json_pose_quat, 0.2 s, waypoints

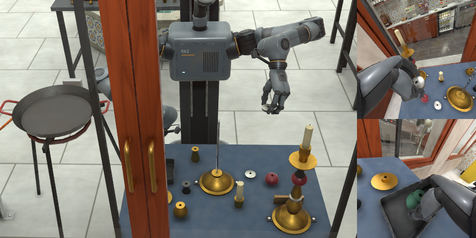R 578 -196 43, 27 15 -95, 50 -87 0, 49, tips 17 14 124, 27 80 125, 6 79 124, -13 42 57. L 591 233 352, 11 -29 -95, -94 -35 0, 36, tips 17 -20 123, 26 -71 125, 6 -72 125, -14 -43 56. Base. Camera 1890 -47 1314, -79 -3 -61, -1 100 -3
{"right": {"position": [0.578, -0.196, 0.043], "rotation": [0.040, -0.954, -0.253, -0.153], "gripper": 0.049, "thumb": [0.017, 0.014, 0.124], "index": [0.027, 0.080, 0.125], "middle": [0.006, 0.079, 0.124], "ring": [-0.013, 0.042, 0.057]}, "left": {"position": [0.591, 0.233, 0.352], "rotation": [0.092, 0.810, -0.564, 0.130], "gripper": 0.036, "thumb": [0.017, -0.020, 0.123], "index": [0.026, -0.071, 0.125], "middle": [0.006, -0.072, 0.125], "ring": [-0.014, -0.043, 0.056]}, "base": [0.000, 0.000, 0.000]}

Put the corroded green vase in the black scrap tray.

{"right": {"position": [0.577, -0.196, 0.030], "rotation": [0.040, -0.954, -0.253, -0.154], "gripper": 0.034, "thumb": [0.018, 0.031, 0.122], "index": [0.026, 0.074, 0.124], "middle": [0.006, 0.073, 0.123], "ring": [-0.013, 0.041, 0.058]}, "left": {"position": [0.590, 0.234, 0.352], "gripper": 0.021, "thumb": [0.018, -0.036, 0.120], "index": [0.026, -0.063, 0.123], "middle": [0.006, -0.063, 0.123], "ring": [-0.013, -0.043, 0.056]}}
